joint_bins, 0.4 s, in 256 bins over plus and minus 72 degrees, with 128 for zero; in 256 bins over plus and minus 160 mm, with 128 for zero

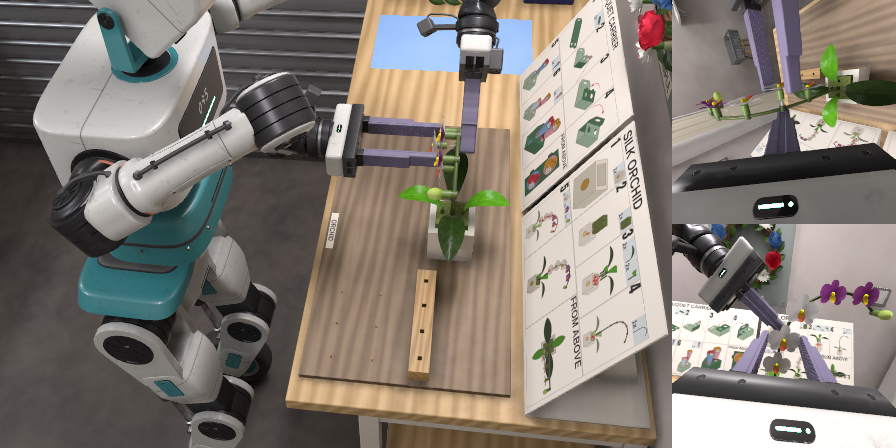R joints 120 -13 -125 117 32 -105 -37, 508 40 271, 100 1 0, 1 -100 -2, 57. L joints 96 34 -85 70 133 -70 33, 566 42 272, 0 -77 -64, 0 64 -77, 0. Torso joints 379. Base. Camera 549 -896 1149, -15 64 -75, 99 16 -6

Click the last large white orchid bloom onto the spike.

128 129 127 127 128 130 127 94 128 128 128 128 128 128 128 0 128 128 128 128
